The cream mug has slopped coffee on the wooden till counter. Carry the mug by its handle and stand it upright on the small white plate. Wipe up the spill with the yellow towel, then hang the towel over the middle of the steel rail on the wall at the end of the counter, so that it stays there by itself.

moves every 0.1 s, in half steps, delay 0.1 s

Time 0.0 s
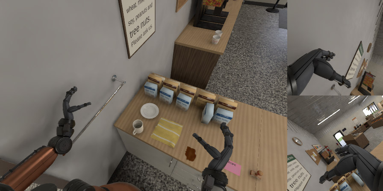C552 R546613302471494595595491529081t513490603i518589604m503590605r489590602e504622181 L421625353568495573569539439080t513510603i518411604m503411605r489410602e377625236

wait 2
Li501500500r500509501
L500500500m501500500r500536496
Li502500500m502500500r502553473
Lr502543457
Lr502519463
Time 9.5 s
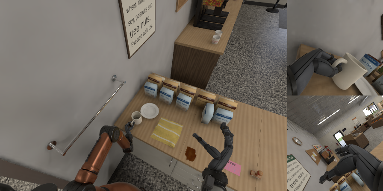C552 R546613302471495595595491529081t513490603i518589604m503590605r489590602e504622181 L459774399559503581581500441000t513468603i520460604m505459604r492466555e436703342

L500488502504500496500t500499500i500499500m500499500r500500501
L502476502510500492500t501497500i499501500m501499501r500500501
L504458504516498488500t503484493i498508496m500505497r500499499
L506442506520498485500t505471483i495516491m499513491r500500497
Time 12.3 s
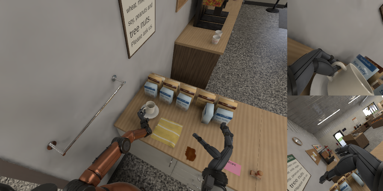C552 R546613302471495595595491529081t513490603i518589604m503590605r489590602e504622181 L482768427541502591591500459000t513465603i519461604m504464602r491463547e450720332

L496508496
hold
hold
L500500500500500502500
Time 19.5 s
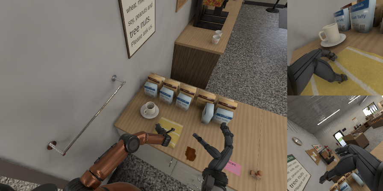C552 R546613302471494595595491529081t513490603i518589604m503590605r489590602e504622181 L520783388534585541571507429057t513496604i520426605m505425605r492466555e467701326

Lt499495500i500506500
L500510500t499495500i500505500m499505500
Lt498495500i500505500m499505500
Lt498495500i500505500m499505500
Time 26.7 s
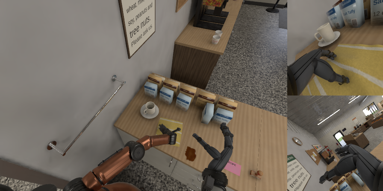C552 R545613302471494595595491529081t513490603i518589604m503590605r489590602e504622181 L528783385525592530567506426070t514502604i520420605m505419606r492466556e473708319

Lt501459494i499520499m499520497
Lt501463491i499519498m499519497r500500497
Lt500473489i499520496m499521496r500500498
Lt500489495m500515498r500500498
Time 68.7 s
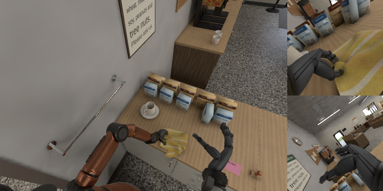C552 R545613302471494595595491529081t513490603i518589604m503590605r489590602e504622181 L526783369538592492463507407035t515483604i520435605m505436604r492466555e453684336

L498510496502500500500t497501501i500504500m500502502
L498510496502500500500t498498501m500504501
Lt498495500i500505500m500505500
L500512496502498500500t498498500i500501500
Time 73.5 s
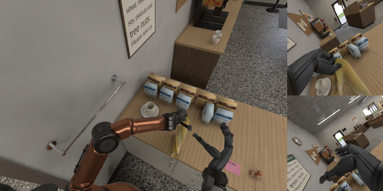C552 R546613302471495595595491529081t513490603i518589604m503590605r489590602e504622181 L550686358534594502465515408000t519463602i521452606m504459603r492464547e453634308

L516428492502500502500
L510450494t499470482
L506472496i494521490
L502490500500500500500m500504498
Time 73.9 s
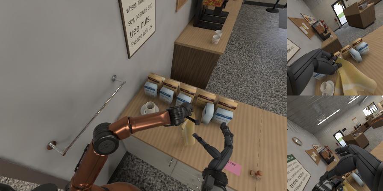C552 R546613302471494595595491529081t513490603i518589604m503590605r489590602e504622181 L552674357533594503465515408000t519462602i522451606m504467598r492464547e455634307

Lt499471482i494523490
hold
L500498500i494524489
Lt500471481m500503498
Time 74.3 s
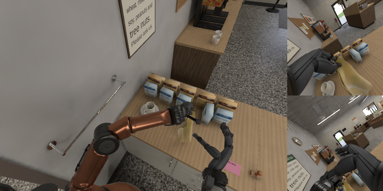C552 R546613302471495595595491529081t513490603i518589604m503590605r489590602e504622181 L552674357533594503465515408000t519461603i520450607m504467598r492464547e455635307

Li494524489
hold
hold
hold
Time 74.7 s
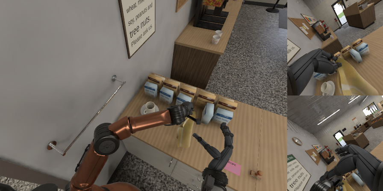C552 R546613302471495595595491529081t513490603i518589604m503590605r489590602e504622181 L552674357533594503465515408000t519461603i522451607m504468598r492464547e455635307

hold
hold
hold
hold
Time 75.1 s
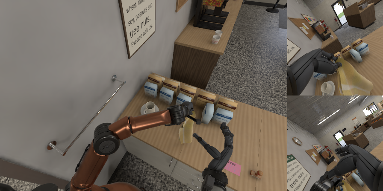C552 R546613302471495595595491529081t513490603i518589604m503590605r489590602e504622181 L552674357533594503465515408000t519461603i522451607m504468598r492464547e455635307

hold
hold
hold
hold
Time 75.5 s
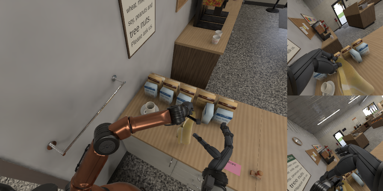C552 R546613302471495595595491529081t513490603i518589604m503590605r489590602e504622181 L552674357533594503465515408000t519461603i522451607m504468598r492464547e455635307

hold
hold
hold
hold
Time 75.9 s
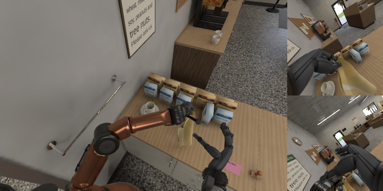C552 R546613302471495595595491529081t513490603i518589604m503590605r489590602e504622181 L552674357533594503465515408000t519461603i522451607m504468598r492464547e455635307

hold
hold
hold
hold
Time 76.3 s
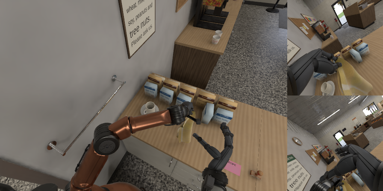C552 R546613302471495595595491529081t513490603i518589604m503590605r489590602e504622181 L552674357533594503465515408000t519461603i522451607m504468598r492464547e455635307

hold
hold
hold
hold
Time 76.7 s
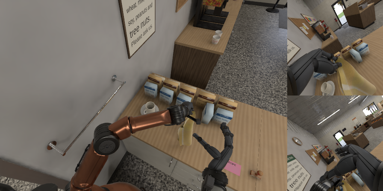C552 R546613302471495595595491529081t513490603i518589604m503590605r489590602e504622181 L552674357533594503465515408000t519461603i522451607m504468598r492464547e455635307

hold
hold
hold
hold
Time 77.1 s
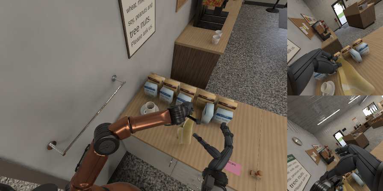C552 R546613302471495595595491529081t513490603i518589604m503590605r489590602e504622181 L552674357533594503465515408000t519461603i522451607m504468598r492464547e455635307

hold
hold
hold
hold
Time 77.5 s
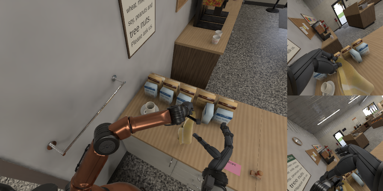C552 R546613302471495595595491529081t513490603i518589604m503590605r489590602e504622181 L552674357533594503465515408000t519461603i522451607m504468598r492464547e455635307

hold
hold
hold
hold
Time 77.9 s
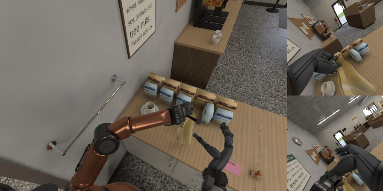C552 R546613302471495595595491529081t513490603i518589604m503590605r489590602e504622181 L552674357533594503465515408000t519461603i522451607m504468598r492464547e455635307

hold
hold
hold
hold
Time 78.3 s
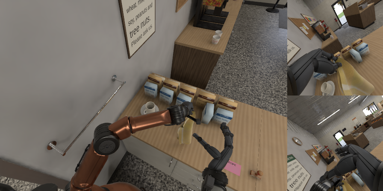C552 R546613302471495595595491529081t513490603i518589604m503590605r489590602e504622181 L552674357533594503465515408000t519461603i522451607m504468598r492464547e455635307

hold
hold
hold
hold
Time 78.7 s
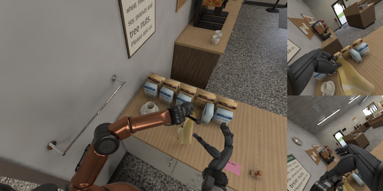C552 R546613302471495595595491529081t513490603i518589604m503590605r489590602e504622181 L552674357533594503465515408000t519461603i522451607m504468598r492464547e455635307

hold
hold
L498498500
L490488502502496500500
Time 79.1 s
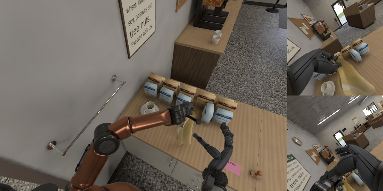C552 R546613302471495595595491529081t513490603i518589604m503590605r489590602e504622181 L552674357533594503465515408000t519461603i522451607m504468598r492464547e455635307

L478476507504492502500
L464460511508488504500
L452448515510484504500
L441438520512480506500
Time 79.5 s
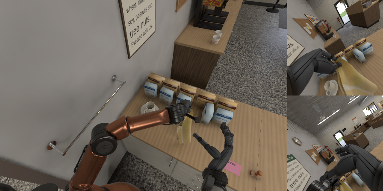C552 R546613302471495595595491529081t513490603i518589604m503590605r489590602e504622181 L545666359531595511473519406000t519461603i522451607m504468598r492464547e451630304

L435432522514478506500e471468473
L433428520516478506500
L433428520516478506500
L433430520514478508500
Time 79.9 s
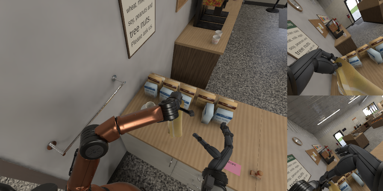C552 R546613302471494595595491529081t513490603i518589604m503590605r489590602e504622181 L532653364525594524485528405000t519461603i522451607m504468598r492464547e444624299

L433428518514478508500
L432430516514478506500
L432430514512480506500
L436436512510482506500
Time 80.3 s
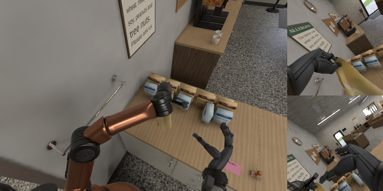C552 R546613302471495595595491529081t513490603i518589604m503590605r489590602e504622181 L516638368515592537499537407000t519461603i522451607m504468598r492464547e439621296

L446446510510484506500
L462460507508488504500
L476474503506494502500
L488488500
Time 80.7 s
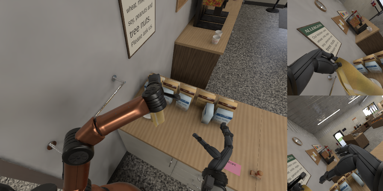C552 R546613302471495595595491529081t513490603i518589604m503590605r489590602e504622181 L506627370508590543507543410000t519461603i522451607m504468598r492464547e437619294

L496496500500498500500
hold
hold
hold
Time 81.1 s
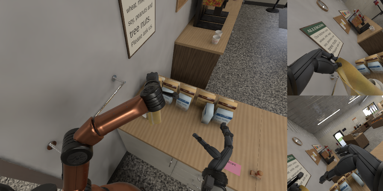C552 R546613302471495595595491529081t513490603i518589604m503590605r489590602e504622181 L505626370508590544508543410000t519461603i522451607m504468598r492464547e437619294

hold
hold
hold
hold
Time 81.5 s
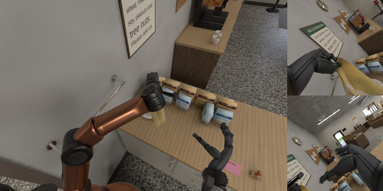C552 R546613302471495595595491529081t513490603i518589604m503590605r489590602e504622181 L505626370508590544508543410000t519461603i522451607m504468598r492464547e437619294

hold
hold
hold
hold
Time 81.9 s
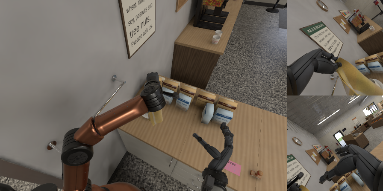C552 R546613302471495595595491529081t513490603i518589604m503590605r489590602e504622181 L505626370508590544508543410000t519461603i522451607m504468598r492464547e437619294

hold
hold
hold
hold
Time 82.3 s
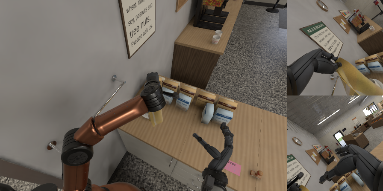C552 R546613302471495595595491529081t513490603i518589604m503590605r489590602e504622181 L505626370508590544508543410000t519461603i522451607m504468598r492464547e437619294

hold
hold
hold
hold
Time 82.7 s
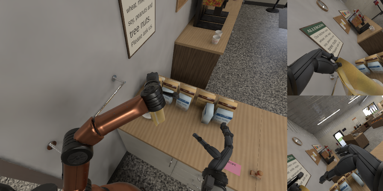C552 R546613302471495595595491529081t513490603i518589604m503590605r489590602e504622181 L505626370508590544508543410000t519461603i522451607m504468598r492464547e437619294

L488488500502498502500
L474476501504496502500
L458460501508492502500
L444446502510488504500
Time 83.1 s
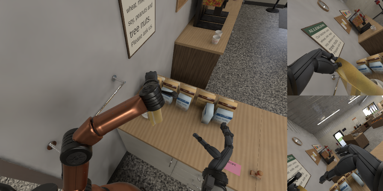C552 R546613302471495595595491529081t513490603i518589604m503590605r489590602e504622181 L501623370506589546510545411000t519461603i522451607m504468598r492464547e434618293

L434436500510486504500
L430432498512486504500
L426430498512486504500
L424428498512484504500
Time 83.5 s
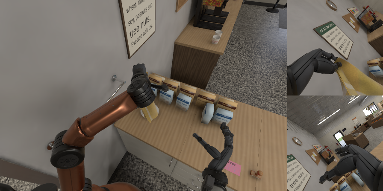C552 R546613302471495595595491529081t513490603i518589604m503590605r489590602e504622181 L486609370499584554517553417000t519461603i522451607m504468598r492464547e429616291

L424430498510484504500t499471481
L424432498510486504500
L422434498512486506500
L420436498512486504500
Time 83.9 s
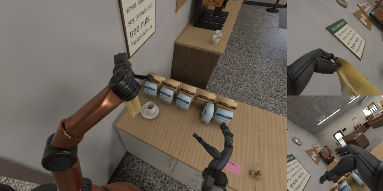C552 R546613302471495595595491529081t513490603i518589604m503590605r489590602e504622181 L469594370490580559524560424000t519461603i522451607m504468598r492464547e424615289

L418440498510486504500
L416442501510488504500
L414444503510488504500
L410448503510488504500
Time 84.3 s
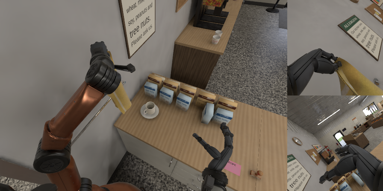C552 R546613302471495595595491529081t513490603i518589604m503590605r489590602e504622181 L451581370482575564529566431000t519461602i522451607m504468598r492464547e419614288

L408454505508488502500
L406458509506488502500
L406466511506488502500
L404474513506488502500
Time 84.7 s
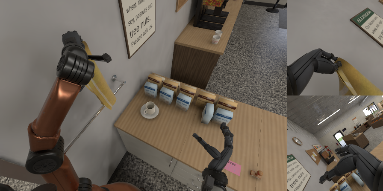C552 R546613302471495595595491529081t513490603i518589604m503590605r489590602e504622181 L430571371475571566534570438000t519461602i522451607m504468598r492464547e414614288

L410484511504490502500
L420494510502490502500
L444500508502492502500
L466502505500494502500
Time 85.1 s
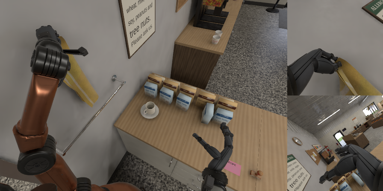C552 R545613302471495595595491529081t513490603i518589604m503590605r489590602e504622181 L411568373468569565538572442000t519461602i522451607m504468598r492464547e407614287

L482500503
hold
hold
hold
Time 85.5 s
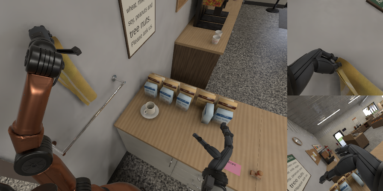C552 R546613302471495595595491529081t513490603i518589604m503590605r489590602e504622181 L408569373467569565538573443000t519461602i522451607m504468598r492464547e406614287

hold
hold
hold
L500502498
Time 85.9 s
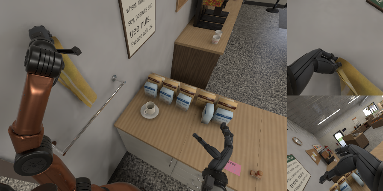C552 R546613302471495595595491529081t513490603i518589604m503590605r489590602e504622181 L408569373467569565538573443000t519461602i522451607m504468598r492464547e406614287

hold
hold
L500498500
hold
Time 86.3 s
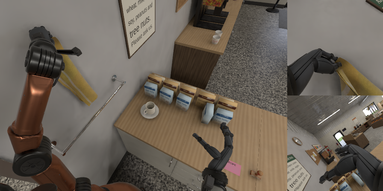C552 R546613302471495595595491529081t513490603i518589604m503590605r489590602e504622181 L408569373467569565538573443000t519461602i522451607m504468598r492464547e406614287

hold
hold
hold
hold
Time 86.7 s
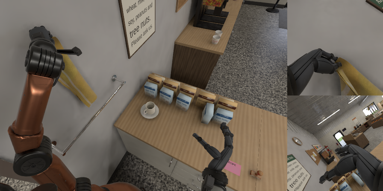C552 R546613302471495595595491529081t513490603i518589604m503590605r489590602e504622181 L408569373467569565538573443000t519461602i522451607m504468598r492464547e406614287

hold
hold
hold
hold
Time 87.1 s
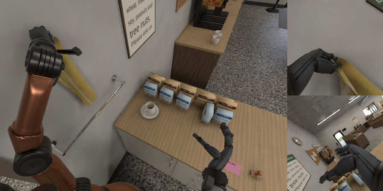C552 R546613302471495595595491529081t513490603i518589604m503590605r489590602e504622181 L408569373467569565538573443000t519461602i522451607m504468598r492464547e406614287

hold
hold
hold
hold
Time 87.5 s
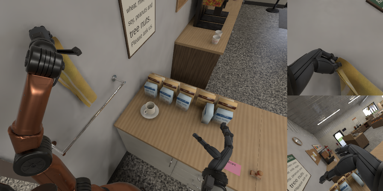C552 R546613302471495595595491529081t513490603i518589604m503590605r489590602e504622181 L408569373467569565538573443000t519461602i522451607m504468598r492464547e406614287

hold
L500514500500498498500
L500534498498496498500
L498556498494494498500
L496576498492492498500
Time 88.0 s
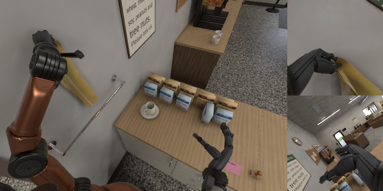C552 R546613302471495595595491529081t513490603i518589604m503590605r489590602e504622181 L408576373466570563541571442000t519461602i522451607m504468598r492464547e400614284

L496590498492490498500
L498600496492490498500
L498602496492492498500
L498602496492492498500
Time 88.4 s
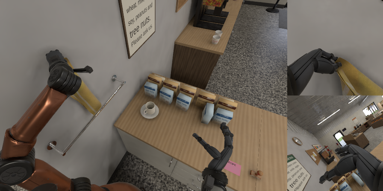C552 R546613302471495595595491529081t513490603i518589604m503590605r489590602e504622181 L408598372462574556545568442000t519461602i522451607m504468598r492464547e391616280

L498602494492494498500
L498604494492494498500t499471481e474508495
L496604496492494498500
L498600498494494498500
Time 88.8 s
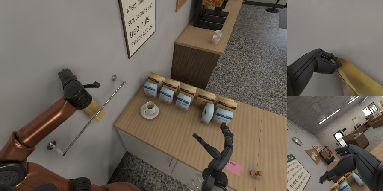C552 R546613302471495595595491529081t513490603i518589604m503590605r489590602e504622181 L407621371461577550549564441000t519461602i522451607m504468598r492464547e385617278

L498592498
L500580498496496500500m500503498
L500558500
L500538500
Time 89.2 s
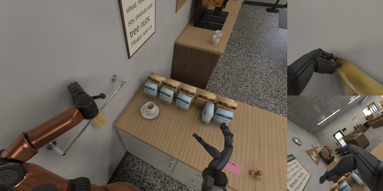C552 R546613302471495595595491529081t513490603i518589604m503590605r489590602e504622181 L407638371459578547551563441000t519461602i522450607m504468598r492464547e385617278

L502518500498500500500
hold
L500500500
hold
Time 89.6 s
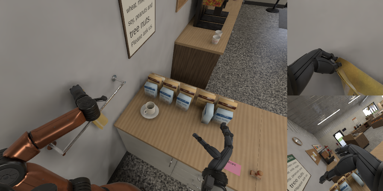C552 R546613302471495595595491529081t513490603i518589604m503590605r489590602e504622181 L407641371459578547551562440000t519461602i522450607m504468598r492464547e385617278

hold
hold
hold
hold
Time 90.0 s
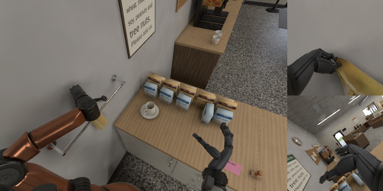C552 R546613302471495595595491529081t513490603i518589604m503590605r489590602e504622181 L407641371459578547551562440000t519461602i522450607m504468598r492464547e385617278

hold
hold
hold
hold
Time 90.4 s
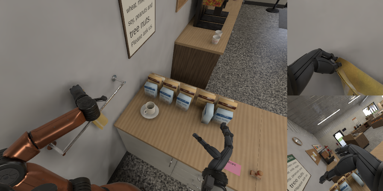C552 R546613302471495595595491529081t513490603i518589604m503590605r489590602e504622181 L407641371459578547551562440000t519461602i522450607m504468598r492464547e385617278

L514504492
L528512483500498498500
L547522475498496498500
L561530466
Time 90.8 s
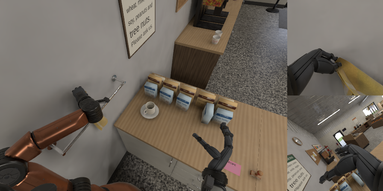C552 R545613302471495595595491529081t513490603i518589604m503590605r489590602e504622181 L413643367459579546552561440000t519461602i522450607m504468598r492464547e388616279

L573538462498496500500
L579544458498496500500
L581548456498496500500
L579554456
